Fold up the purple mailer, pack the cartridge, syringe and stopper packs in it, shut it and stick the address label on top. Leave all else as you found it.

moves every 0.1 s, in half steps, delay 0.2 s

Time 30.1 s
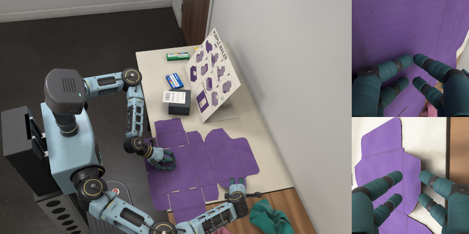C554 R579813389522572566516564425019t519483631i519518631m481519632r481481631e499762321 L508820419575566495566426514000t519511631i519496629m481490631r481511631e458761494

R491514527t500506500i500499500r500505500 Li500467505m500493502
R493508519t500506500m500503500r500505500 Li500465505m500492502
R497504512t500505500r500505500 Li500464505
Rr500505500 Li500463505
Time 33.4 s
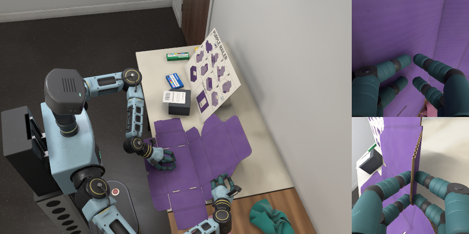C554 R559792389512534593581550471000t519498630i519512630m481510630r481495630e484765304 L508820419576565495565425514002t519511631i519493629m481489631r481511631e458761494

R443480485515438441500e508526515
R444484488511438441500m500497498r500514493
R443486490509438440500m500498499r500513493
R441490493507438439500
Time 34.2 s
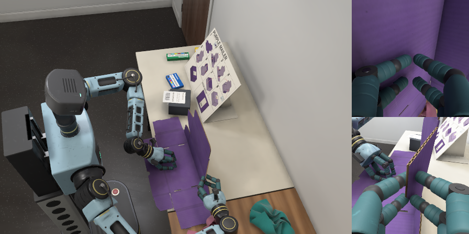C554 R539787383468527591592488536000t519498630i519513630m481507628r481491632e485770306 L508820420576564496564425514001t519511631i519494629m481490631r481511631e458761494

R434510508490444433500 Lm500492503
R432514511485448430500i500489497r500514493
R430520515483452430500 Lm500491503
R430522515480458432500 Lm500491503
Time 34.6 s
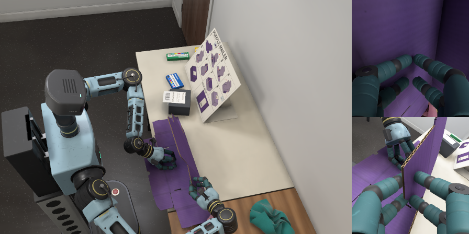C554 R529789380455544578567459562000t519496631i519511628m481505627r481491632e485769306 L508819419576565496565425513001t519511631i519494629m481491630r481511631e458761495

R438522512482464440500 Lm500491503
R454518513486472455500
R471512508491482473500r500508496
R484508506m500492497r500506497
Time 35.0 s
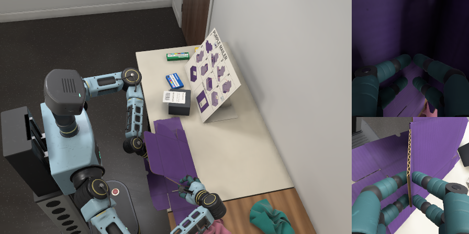C554 R519793381460567562533447578000t518494631i519508629m481509628r481495630e482765301 L507820419576565495565425513002t519511631i519493629m481489631r481511631e458761495

Rt500510496i500492496m500490496
hold
hold
hold
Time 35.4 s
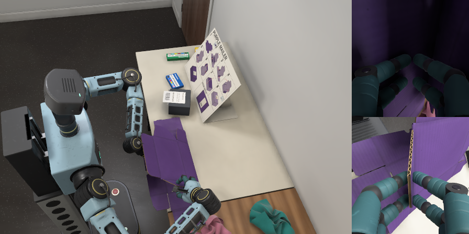C554 R517794381463572558524447581000t518495631i519509629m481509628r481494630e480763300 L507820419576565495565425513002t519511631i519493629m481489631r481511631e458761495

R496502509
R500500509502502505500
R506498510503506512500
R521490508507514528500
R539484508510524543500
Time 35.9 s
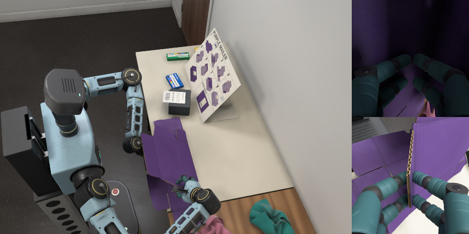C554 R517794381462572558524447581000t518495631i519509629m481508628r481494630e480763300 L507820419576565495565425513002t519511631i519493629m481489631r481511631e458761495

R552478508514532558500e528520529 Lm500493502
R563476508514538567500
R567478508512542571500
R568482511510546571500r500506498
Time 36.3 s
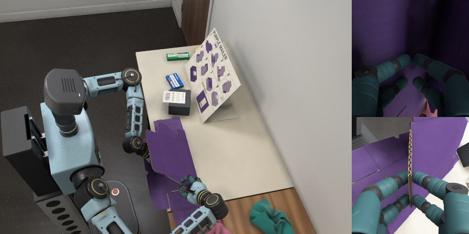C554 R522791381455561566542449575000t518494631i519509629m481509628r481494630e484766303 L507820419576564495564425513002t519511631i519493629m481488631r481511631e458761495

R568488511506550570500
R567490513502552570500
R566496515495554569500i500491496m500489495 Lm500494502
R567500517491552569500
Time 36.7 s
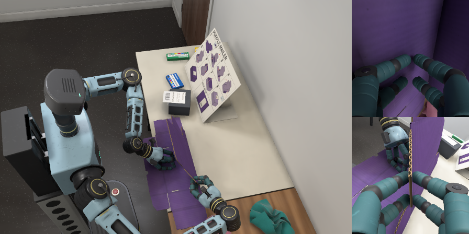C554 R533787382453538580575469558000t518495631i519509629m481509628r481494630e488770309 L507820419576565495565425513002t519511631i519493629m481488631r481511631e458761495

R565502516486552565500
R563504517485548562500
R550504516487538549500
R536504513490528535500
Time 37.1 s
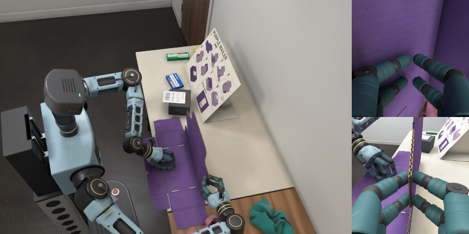C554 R544787384466525591594503534000t518495631i519509629m481509628r481494630e490772312 L507820419576565496564425514002t519511631i519493629m481489631r481511631e458761495

R522502509
hold
R505498504498504504500
hold
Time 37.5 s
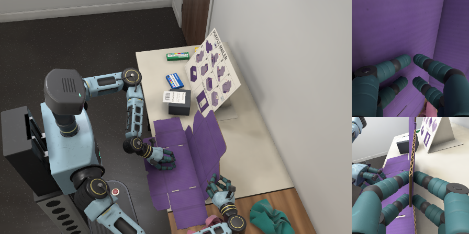C554 R551788385476525594595526517000t518496631i519510629m481508628r481494630e491772313 L507820419576565496564425514002t519511631i519493629m481489631r481511631e458761494

R501498503
hold
R503500504t500504499i500494498m500495498r500503499 Lm500495502
R505502503499502502500t500501500i500499500m500501500r500501500
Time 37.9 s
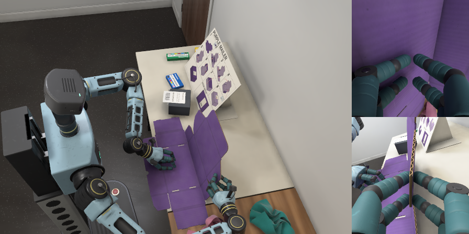C554 R551788386477525594595528515000t518496631i519510629m481508628r481494630e491772313 L507820419576565496564425514002t519511631i519493629m481489631r481511631e458761494

R509502504498502504500t500498500i500502500m500502500r500498500
R515504505497504505500t500496499i500504500m500504500r500496500
R521506503496506507500t500485499i500511500m500511501r500488500
R525510494496510509500t500478499i500519501m500522502r500483500
R529510481492516507500t500483500i500514501m500519502
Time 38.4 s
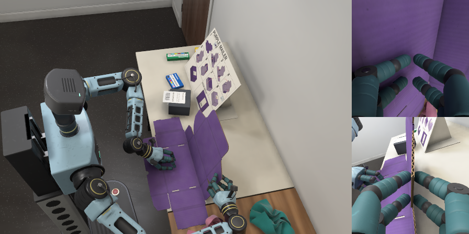C554 R552788386478525594594529514002t518493631i519512629m481511629r481492631e491772314 L507820419576564496564425514002t519511631i519493629m481489631r481511631e458761494

R533510460490524506500t500492500i500505501m500510501e489482477
R535510446487530505500m500500501e479478465 Lm500495501
R536510435485534504500i500499500m500496500r500498500
R532508440486532502500
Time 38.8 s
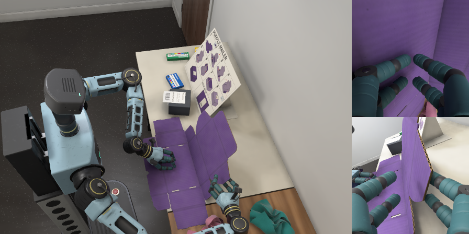C554 R557789384484528595594534506037t518474631i519527630m481529631r481477631e492771314 L507820419576565496564425514002t519511631i519493629m481489631r481511631e458762494

R525506452490526502500m500498500
R517504470494516499500
hold
hold
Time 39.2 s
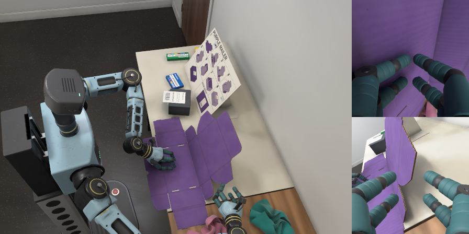C554 R563791373501535594592535485035t518474631i519526631m481526631r481475631e487768307 L507820419576565496564425514002t519511631i519493629m481489631r481511631e458761494

hold
hold
Lm500496502
R502502501
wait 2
R502502501 Lm500496501
hold
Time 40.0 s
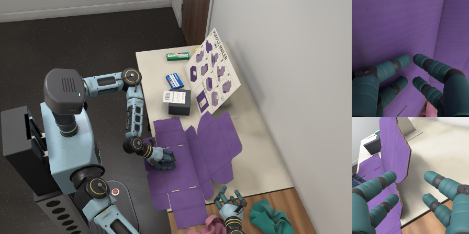C554 R564791372504536593592534483035t518474631i519526631m481526631r481475631e487767307 L507820419576565496564425514002t519511631i519493629m481489631r481511631e458761494

hold
R492502498495494493500 L503516499t500511499i500440498m500483500r500512500
R478500496489488486500 L502508501t500522500i500431493m500469499r500522500
R456498490479474470500 L502492501m500466498
R434496485470464456500 L496478500i500435493m500467498
R418494480463454444500 L491460500m500470498
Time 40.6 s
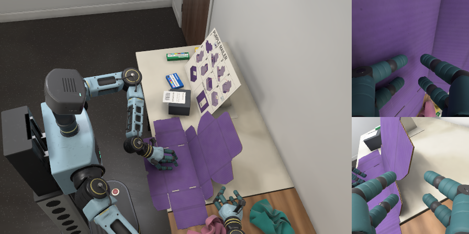C554 R562791371502539592594529486035t518474631i519526631m481526631r481475631e486767306 L509819420577564496564424514023t519525631i519486628m481481630r481524631e458761494

R411494481458450440500 L490444502m500476498
R411496490457448437500 L483434503496500503500
R418498504457446437500 L470436503496498507500i500468493m500508502
R431506528457446437500 L446454505495498515500i500487496m500516503
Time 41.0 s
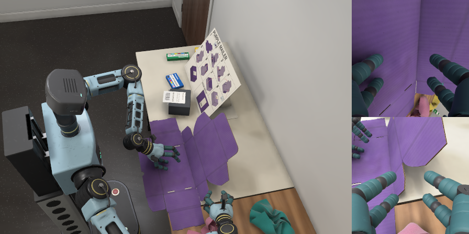C554 R550791368496557582600498507035t518474631i519526631m481526631r481475631e480762299 L508811419576564495564425514068t519533631i519449629m481451628r481533631e458758496

R441512552456444439500 L423474507494498522500i500525507m500517503
R452518570458440444500 L403494506493498528500i500536507
R460520583459436451500 L395506506494498530500i500535506
R469522587461430461500e571534559 L395514506496498531500m500503500
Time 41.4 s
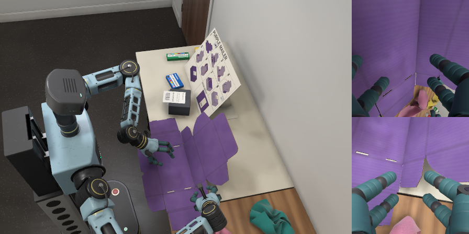C554 R539793372498577564587470540035t518474631i519526631m481526631r481475631e475757296 L499804420571570494570431517079t519533631i519438628m481463631r481533631e456754499

R474522590461426470500 L402520505497498530500
R482522591461424474500 L422530504498498523500i500505500
R489520595460422476500 L445540502
R496520596460422476500 L469542500498500508500
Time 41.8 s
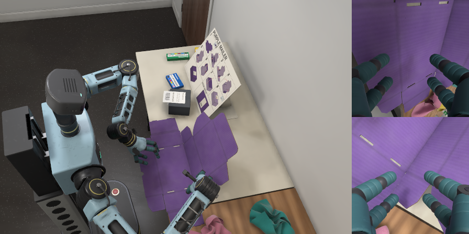C554 R534797386494590544556467576035t518474631i519526631m481526631r481475631e485762303 L482806421558581492580444520052t519533631i519465632m481467631r481533631e455755501

R501522594458422477500 L485534499
R509526587460424478500 L491522500
R514528576461428479500
R517526557471442482500
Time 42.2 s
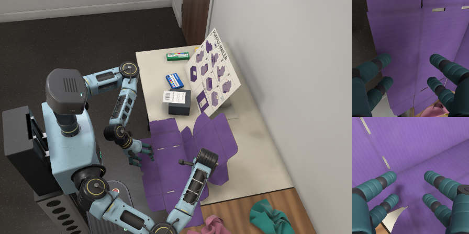C554 R533801400492598519512482598035t518474631i519526631m481526631r481475631e499766323 L477813421554583491583448520050t519533631i519467632m481467631r481533631e455758501

R515520538480460486500
R510512520489478490500
R505506509495490496500
R499502502
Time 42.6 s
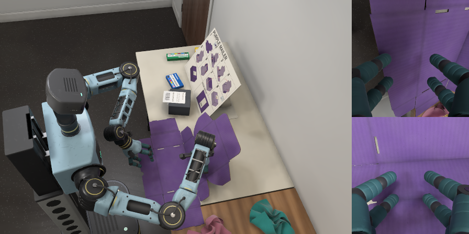C554 R536805409498600501480499598035t518474631i519526631m481526631r481475631e505765340 L477814421554584491583448520050t519533631i519467632m481467631r481533631e455759501

hold
hold
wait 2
R496498498
R495498497
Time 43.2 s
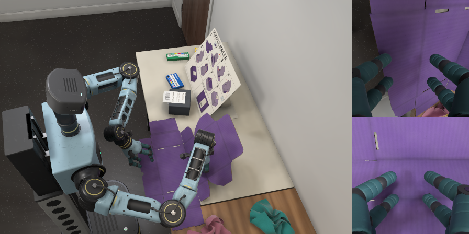C554 R537806410499600500477500597035t518474631i519526631m481526631r481475631e505765342 L477814421554584491583448520050t519533631i519467632m481467631r481533631e455759501

hold
hold
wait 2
R499498502 L502498501 B499500501
R504498502 L505498503 B497499502
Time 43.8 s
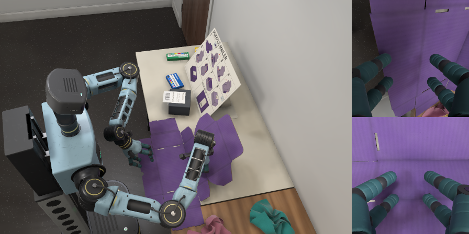C554 R536806409499600500477500597035t518474631i519526631m481526631r481475631e505765341 L477814421554584491583448520050t519533631i519467632m481467631r481533631e455759501

R511498501500502500500 L513498504500502500500 B493498504
R516498499500504500500 L517500506 B490497506
R521498499 L522500506500504500500 B488496508
R522498500501504498500 L523500507500504500500 B488496509
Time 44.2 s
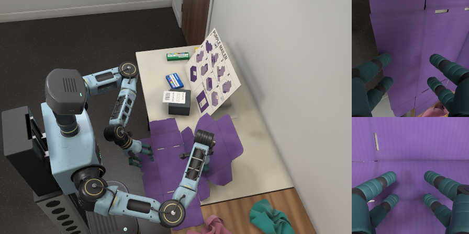C554 R536806410499600500477500597035t518474631i519526631m481526631r481475631e505765341 L477814421554584492583448521050t519533631i519467632m481467631r481533631e453759501

R524500501 L525500508500504500500 B488497508
R520500501500504500500 L522500509500504500500 B490497506
R513500500 L514498507 B494498504
L507498504
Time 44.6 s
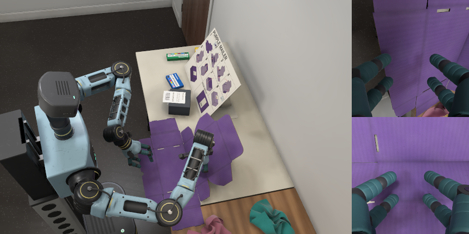C554 R536806410499600500477500597035t518474631i519526631m481526631r481475631e502764342 L476814420554584492583449521050t519533631i519467632m481467631r481533631e445758501

hold
hold
R497496501
hold
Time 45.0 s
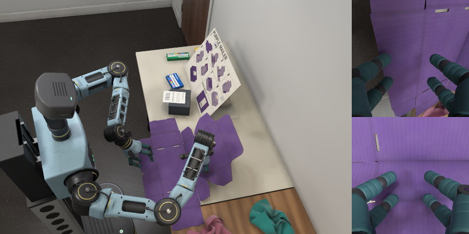C554 R536806409499600500477500597035t518474631i519526631m481526631r481475631e502764343 L477814421554584491583449520050t519533631i519467632m481467631r481533631e442758501

hold
hold
hold
R494504499 L494502499
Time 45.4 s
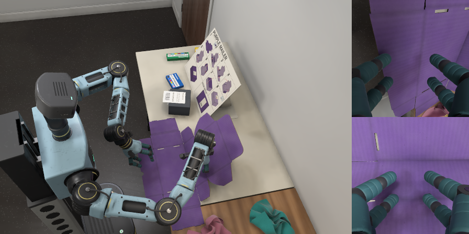C554 R536806410499600500477500597035t518474631i519526631m481526631r481475631e502764343 L477814421554584491583449520050t519533631i519467632m481467631r481533631e443758501

R491510500501500498500 L486504497
R494516499 L478508494503500499500
R499518502499500497500 L475510492504500500500
R506518501 L478510494
R512516503 L484506497
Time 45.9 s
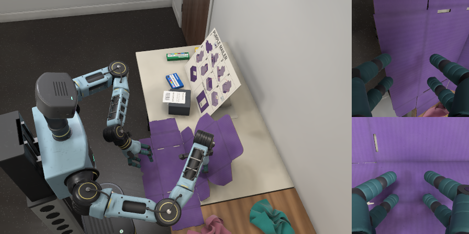C554 R536807410499600500477500597035t518474631i519526631m481526631r481475631e501765342 L476814421554584492583448520050t519533631i519467632m481467631r481533631e443758500

R512514503
R512510503 L496500500
R507506504 L508500502
L520500505
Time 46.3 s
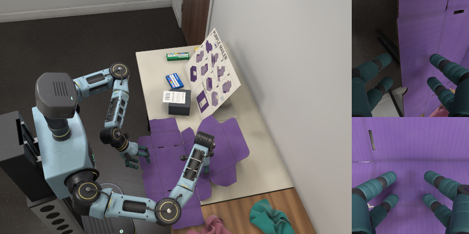C554 R538810410500600500477500597035t518474631i519526631m481526631r481475631e501766343 L473816420554584493583448519050t519533631i519467632m481467631r481533631e444759499

R500500500 L534500508
L542498509
R492494498 L536498509
R486490497 L524498505
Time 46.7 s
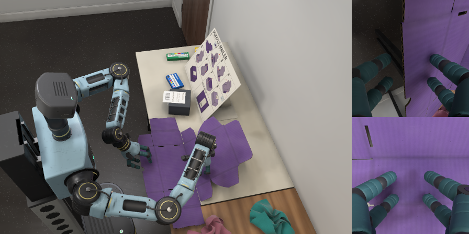C554 R539811410500600500477500597035t518474631i519526631m481526631r481475631e501766344 L476816420554584493583448519050t519533631i519467632m481467631r481533631e444759499

R478486496 L512500503
R472488493
R458500491
R445514489
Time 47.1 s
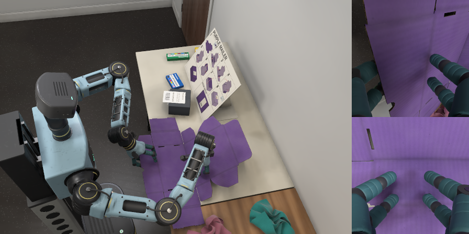C554 R537810410500600500477500597035t518474631i519526631m481526631r481475631e501766343 L481816421554584493583448519050t519533631i519467632m481467631r481533631e443758500

R435526486
R434532485
R444532488
R458534491
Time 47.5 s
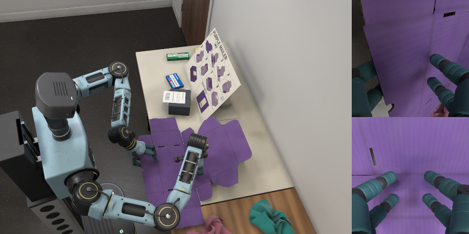C554 R530811408501600500477500597035t518474631i519526631m481526631r481475631e500768338 L481816422554584493583448519050t519533631i519467632m481467631r481533631e443758500

R474534494
R488532497
R494526499
R497520501
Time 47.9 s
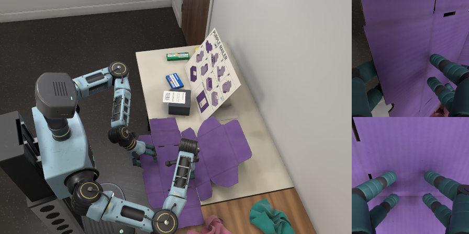C554 R522817406501600500477500597035t518474631i519526631m481526631r481475631e499771334 L481816422554584493583448519050t519533631i519467632m481467631r481533631e443758500

R497516501t501500500i500500501
Ri500500501
Rm500498500r500501500
R498510499t500505499i500493499m500492498r500508498 Lm500503500
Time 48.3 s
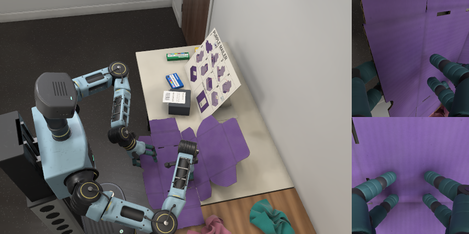C554 R522819406500600500477500597035t518474631i519526630m481526631r481475631e498772334 L481816422554584493583448519050t519533631i519467632m481465631r481533631e443758500

Rt500509498i500487497m500486496r500514496 Li500500499
Rt500511497i500484496m500484495r500516495 Lm500504500
R499512497t500507499i500488497m500493498r500507498
R499514497t500500501i500496500m500501501r500498501 Lm500505499
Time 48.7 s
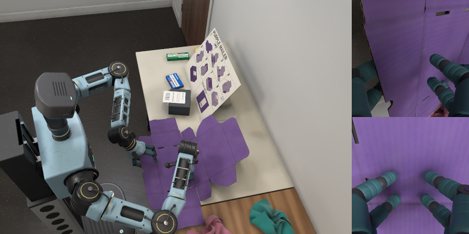C554 R522820407500600500477500597031t519477630i519524630m481520630r481481629e498772334 L481816422554584493583448519050t519533631i519467631m481465631r481533631e443758500

R497516501t500497502i500504502m500507503r500493503
R496518503t500490504i500512504m500514504r500487504
R500500500500500500500t500488504i500515504r500489503 L500500500500500500500m500505499
Rt500487504i500516504
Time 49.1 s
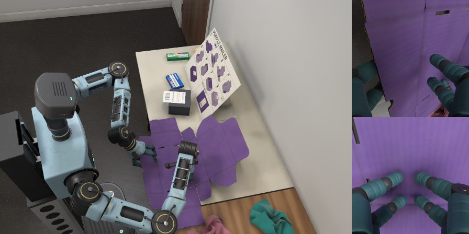C554 R522820406500600499477501597014t519483628i519513628m481514628r481485628e498772334 L481816422554584493583448519050t519533631i519467631m481466631r481533631e443758500

Rt500488503i500515503m500507501r500495501
Rt500490502i500513502m500502500r500498500
hold
Lt500499500i500501501m500503500r500499500
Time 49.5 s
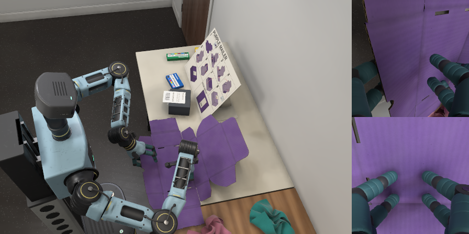C554 R522820406499600499477501597033t519475631i519524631m481525631r481475631e498772335 L481816422554584493583448519050t519533631i519467631m481467631r481533631e443758500

L502490501t500495499i500505500m500501500r500495500
Rt500496500i500504501 L504474502m500500501
R498506499t499497500 L515458505t500495500i500505500r500495500
Ri500503501 L533446509t500500501i500501500m500501500r500499500
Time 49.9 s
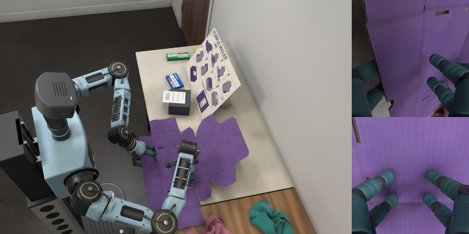C554 R522820406499600499477501597041t519472632i519529631m481526631r481475631e498772334 L481816422554584493583448519048t519532631i519468631m481467631r481532631e443758500

Rt499498500i500502501 L554448513t500493498i500514497m500516497r500487497
Rt500499500 L570456516t500482494i500531490m500533490r500472490
Ri500501501 L580472519t500472488i500545478m500546479r500459479
Rt500501500i500500501 L584490519m500539481r500468482
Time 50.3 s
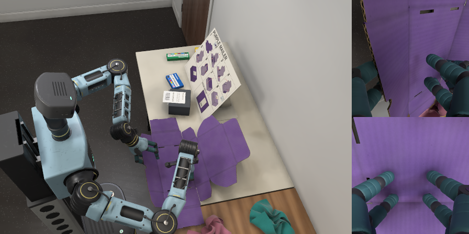C554 R522819406499600500478500597042t518471631i519529631m481526631r481474631e498772334 L486808423554584493583448519039t519525630i519470631m481468631r481524630e442753501

L582510518t500514505i500488504m500486505r500520507
Rt500503500i500501501 L579526516t500521508i500481506m500480507r500524508
Rt501503500 L564534511t500522507i500477507m500478507r500527507
Rt501503500 L540532509t500508502i500487503m500484504r500513503
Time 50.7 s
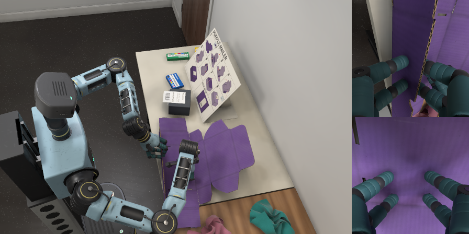C554 R522819407499600500478500597038t518471631i519525631m481526631r481474631e498772334 L498807426553584493584449519003t519510625i519490625m481489625r481507625e443753501

Ri500500501 L518518504t500500501i500498500m500491502r500502500
Ri500499500 Lt500497499i500503499m500497501r500496499
L487492498i500504499m500502500
L470474494500500500500m500505500
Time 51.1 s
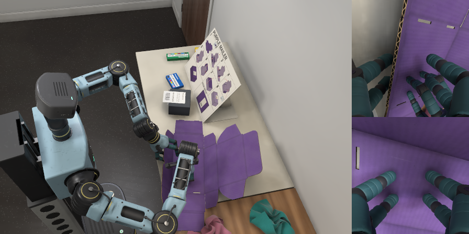C554 R522820406499600500477500597037t519474631i519527632m481526631r481475631e498772334 L506811427554584493583448519042t519528631i519470632m481465633r481529632e444756499

L445462489i500503500m500507499r500499500
Ri500499500 L424460483m500508499
L411472481i500501500m500508498
Ri500498500 L408484484499500502500m500507498
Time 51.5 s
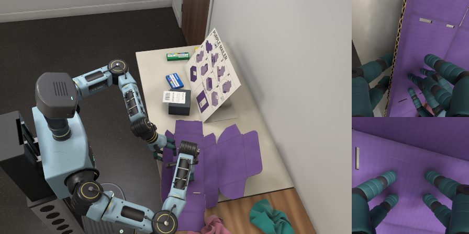C554 R522820406499600499477500597036t519474631i519527632m481526631r481475631e498772334 L503809427554584493583448519036t519526631i519474631m481466633r481526631e443754500

L420498505491498509500m500504499
Ri500498499 L437508534481498520500
L454518567473496529500
L466524588466496537500
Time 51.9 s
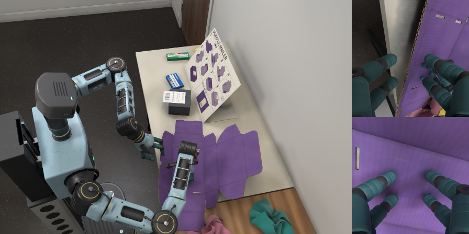C554 R522820406499600500477500597035t519474631i519526632m481526631r481475631e498772334 L488805425553585491584450520035t519526631i519475631m481474631r481526631e439754505

L472528600463494540500
Ri500501500 L477528602459494542500
L481532602459494542500m500499500
L487536600459494542500
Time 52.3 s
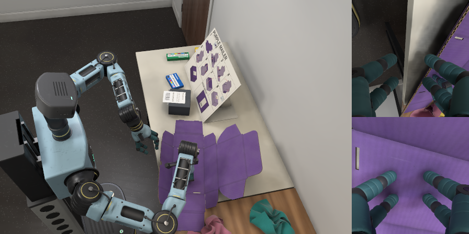C554 R522820406500600499477501597034t519474631i519525631m481526631r481475631e498772334 L482809436538590478591469529035t519526631i519475631m481475631r481526631e426757516

L492536590465494536500
L495530573471496528500e458512513
L497520547480498519500
L497510525
